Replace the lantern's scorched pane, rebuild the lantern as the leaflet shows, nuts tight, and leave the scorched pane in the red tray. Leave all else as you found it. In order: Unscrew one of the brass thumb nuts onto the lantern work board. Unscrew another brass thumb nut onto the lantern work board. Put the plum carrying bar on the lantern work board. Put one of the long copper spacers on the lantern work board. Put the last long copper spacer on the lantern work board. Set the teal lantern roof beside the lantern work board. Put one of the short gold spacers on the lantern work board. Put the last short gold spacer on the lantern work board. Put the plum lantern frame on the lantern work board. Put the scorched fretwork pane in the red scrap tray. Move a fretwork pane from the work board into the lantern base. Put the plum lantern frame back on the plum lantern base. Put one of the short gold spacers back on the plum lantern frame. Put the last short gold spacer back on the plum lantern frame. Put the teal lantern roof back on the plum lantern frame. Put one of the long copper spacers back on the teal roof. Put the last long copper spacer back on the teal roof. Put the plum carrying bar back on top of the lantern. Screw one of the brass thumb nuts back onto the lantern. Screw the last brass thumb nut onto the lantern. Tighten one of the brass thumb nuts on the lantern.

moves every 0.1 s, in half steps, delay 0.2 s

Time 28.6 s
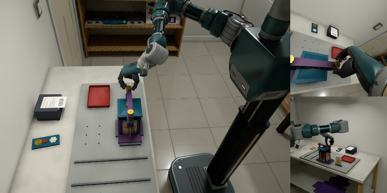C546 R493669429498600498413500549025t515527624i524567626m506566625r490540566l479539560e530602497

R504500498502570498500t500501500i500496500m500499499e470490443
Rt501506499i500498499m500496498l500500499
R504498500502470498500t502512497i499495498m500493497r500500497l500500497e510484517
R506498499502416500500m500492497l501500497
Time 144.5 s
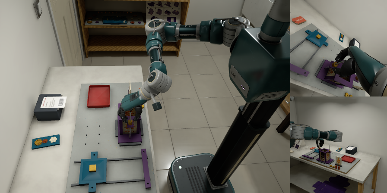C546 R496684394500600500400500491022t515528625i524565626m506566625r490540566l479539559e524630479

R502502498t500505500i500494500m500494500
Rt500505500i500495500m500494500
Rt500503499i500499499m500499499
Rt500508497i499498498m500498498r500500499l500501499
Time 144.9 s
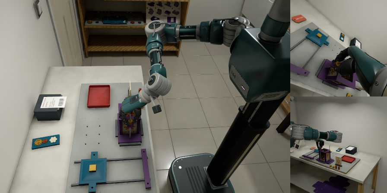C546 R496686394500600500400500491012t515533625i524559626m507560626r490540566l479539559e525630479

Rt501512495i499496498m499496497r500500497l501500497
hold
Ri499495499m500494498r500500497l501501497
R502492500t501510497i499494498r500500497l501500497
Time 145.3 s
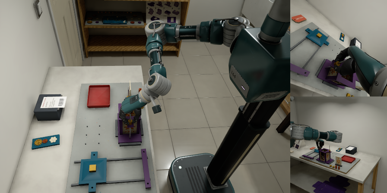C546 R497686394500600500400500491010t515535624i524560625m506561625r490540563l479539557e524631479

R502478498l500500498
R502462498r500500497l500500498
R502448498
R502442500i499495499r500501497l500501498
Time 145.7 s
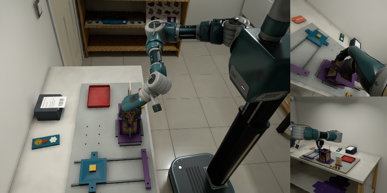C546 R496682394500600500400500491010t515535624i524559625m507560625r490540560l479539554e524629479

R502440498e492464503
R502440498
R502440498r499501499l500501499
R505444506
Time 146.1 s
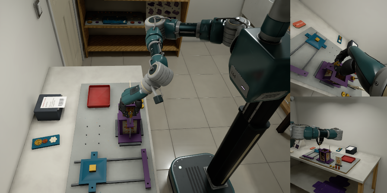C546 R497671394500600500400500491010t515535624i524559625m507560625r490541557l479540552e523623479

R512452521
R521466546r500501499l500501499
R529484576
R535502597e556494601
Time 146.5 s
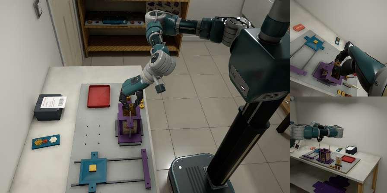C546 R498661398499600500400499490010t515535624i524559626m507560625r490542557l478541551e524618484

R536516607e571494608
R534524607
R530532606500500498500
R526538604
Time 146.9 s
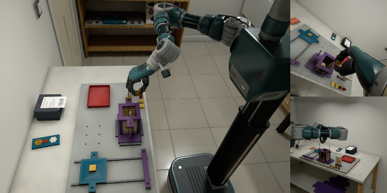C546 R504663419499600500400499491010t515535624i524559625m507560625r490542556l478542551e537617505

R520542605
R516546603
R512550603
R510556600
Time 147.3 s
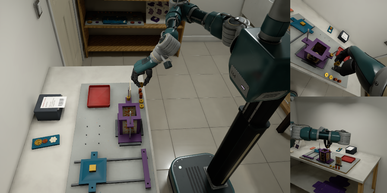C546 R508672441500600499400500491010t515535624i524559625m507560625r490542556l478542551e558616523

R505560598
R503566594
R499570591
R498576585
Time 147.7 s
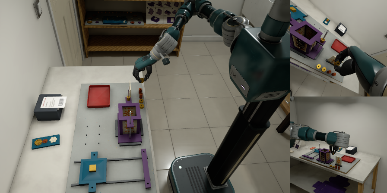C546 R509684461500600500400500490010t515535624i524559625m507560625r490542556l478542551e576612531

R498582579
R499590568
R497594555
R497586536
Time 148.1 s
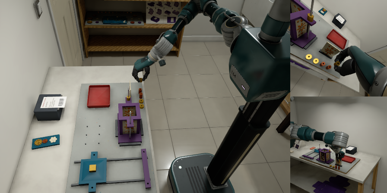C546 R507701478500600500400500490010t515535624i524559625m507560625r490542556l478542551e581611532

R500568518
R503544506t502510497m499494497r500501500
R502522500
R502508498
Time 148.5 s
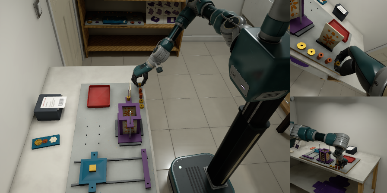C546 R507715483500600500400500490010t515535624i524559626m506560625r490543556l478542551e577615531

hold
R502500500i498494498m500497499
hold
hold
hold
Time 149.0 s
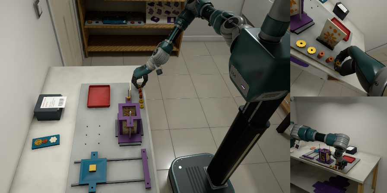C546 R507717483500600500400500490009t516535624i524559626m506559624r490543556l478542551e577616531

R504504500498500504500
R506510499495500507500
R506512499
R504506500
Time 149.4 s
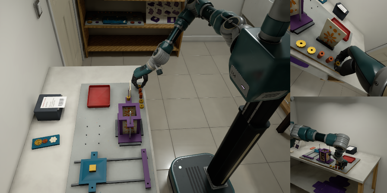C546 R507718483498600498400498490009t516535624i524559626m506559625r490543556l478542551e577616531

R502502500
R502500500
hold
hold
Rt501505499i499497499m500498499
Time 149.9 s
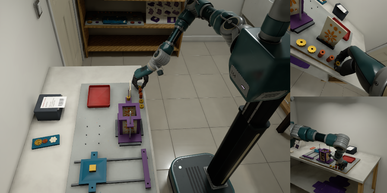C546 R507719484497600497400497490009t516535624i524559626m506559625r490543556l478542551e577616531

Rt499500500i500499500m500499500
Rt500499500i500501500m500501500
Rt500499500i500502500m500502500
Rt501498500i500503500m500503500
hold
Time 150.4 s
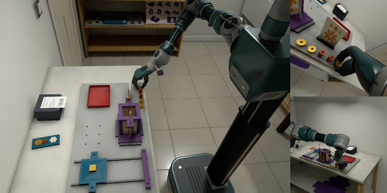C546 R507719484497600497400497490013t515533624i524561626m506560625r490543556l478542551e577616531

hold
Rt500499500i500502500m500501500r500498503l500498504
R502490498t499497500i500503499m500503500r500499503l500499503
R502476498r500498507l501498506
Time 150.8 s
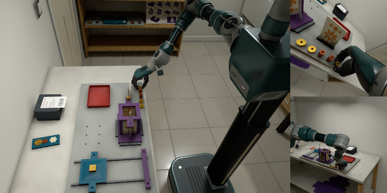C546 R507719484497600497400497490016t516531624i524563626m506562625r490543556l478542551e577616531

R500454496i500502500m501502500r500500504l500500503
R497434490r500500504l500500503
R490416483t500499500r500500502l500500502
R485406473r500500502
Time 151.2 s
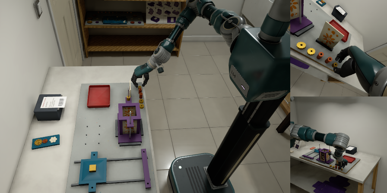C546 R507713483497600497400497491022t515529624i524566625m506565625r490541563l478540556e578614531

R478400464
R474400458r500499501l501500501
R473402452r500499501
R473406448502500498500
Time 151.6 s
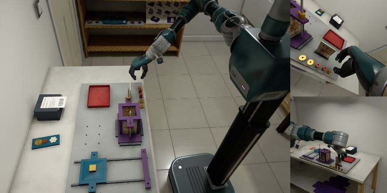C546 R503691477497600497400497491023t515528624i524566626m507565625r490541565l478540558e583609533

R473408444r500500501l500499501
R474410440
R476412434e446504485
R479416430e436500478
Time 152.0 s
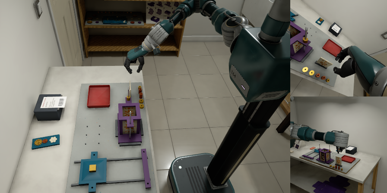C546 R497673466498600498400498491023t515528624i524566626m507565625r490540566l479539560e577611531

R480422422502500500500
R486432413502500498500
R489450411
R496476412
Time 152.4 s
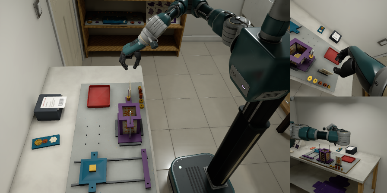C546 R493657451499600499400498491023t515528624i524566626m507565625r490540566l478539560e561611525

R501512422502500500500
R505544431
R505574447e463528465
R507594463e480532480
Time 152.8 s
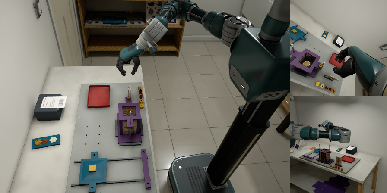C546 R492658435499600499400499491023t515528624i524566626m507565625r490540566l478539560e547615515

R506600479500500500500
R505594489
R503576494
R502558498
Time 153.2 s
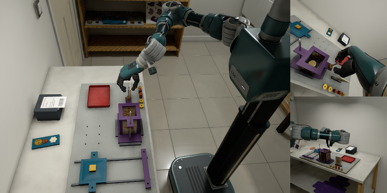C546 R493677430500600500400500491023t515528624i524566626m507565625r490540566l478539560e544622511

R502536498t500505500i500494500m500496500
R502518498
R504506498i500494499m500496500
Rt500504500i500494499m500496500
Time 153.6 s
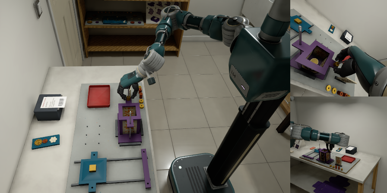C546 R493686429500600500400500491016t515531624i524562626m507562625r490540566l478539560e544626510

Rt500504500i500496500m500496500
Rt500501500i499500500m499500500
Rt501505498i499499499m499499499r500500499l500500499
Rt501510497i499497498m500497498r500500497l501500497
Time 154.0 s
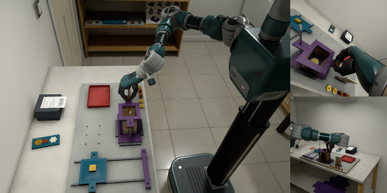C546 R493686429499600500400499491012t515532625i524559626m507560626r490540566l478539560e544626510

Rt501511496i499495498m500495498
R502496498r500500497l501501497
R502484498i499494499m500494498r500500497l501501497
R502470498r500500497
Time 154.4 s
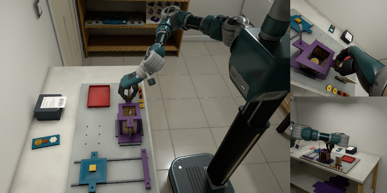C546 R493686429500600500400500491010t515534624i523559625m506561625r490540563l479539557e544626510

R502454500r500500497l500500498
R502444498
R502440498r500501497l500500498e499472506
R502440498e496470502
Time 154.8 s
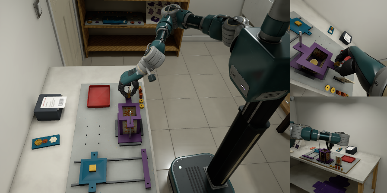C546 R493678429499600499400499491010t515534624i523558626m507560625r490540560l479540554e544623511

R502440498
R504442500r499501498l500501499
R505450510
R508466525
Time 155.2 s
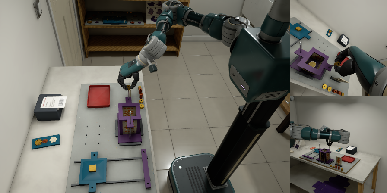C546 R493666429499600499400499491010t515534624i523558626m507560625r490541557l479540552e543618511

R513492551r500502499l500501499
R519518575
R523540588
R525552592
